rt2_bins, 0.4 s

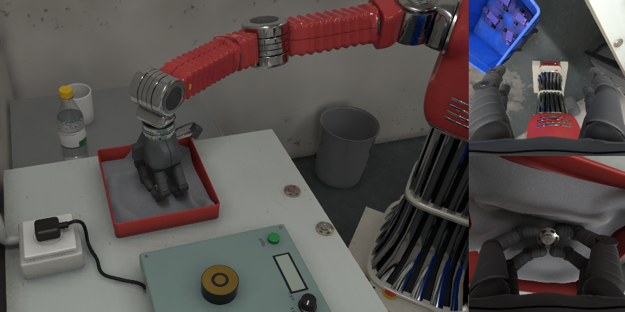R 639 -569 7, 0 0 -100, 49 87 0, 20, tips 19 -16 131, 18 20 131, -18 11 129, -18 -8 130. L 520 55 248, 0 0 -100, 0 -100 0, 126, tips 18 74 147, 18 -74 147, -18 -74 147, -18 74 147. Camera 1306 -129 762, -71 -30 -64, -44 89 6

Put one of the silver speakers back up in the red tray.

0 128 128 142 128 128 128 184 127 121 129 128 135 130 128 137 129 128 117 129 128 128 128 128 128 128 0 128 128 128 128 128 128 128 128 128 128 128 128
